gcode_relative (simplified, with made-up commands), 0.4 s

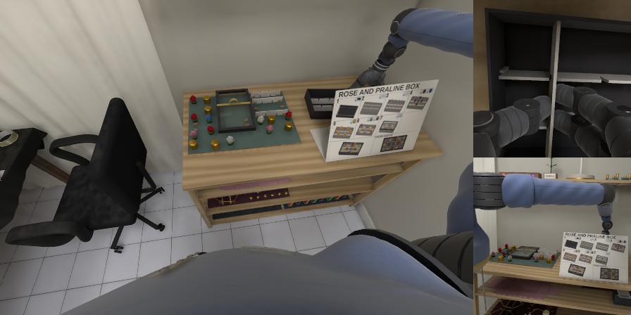R 850 -704 49, 1 11 -99, 10 99 11, 0, tips 0 -10 176, 15 9 178, -15 9 178. Base. Head -6 57. Camera 127 -16 717, 54 -5 -84, -10 -99 -1

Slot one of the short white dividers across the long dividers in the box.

G91 G1 X0.5 Y-0.2 Z-12.3
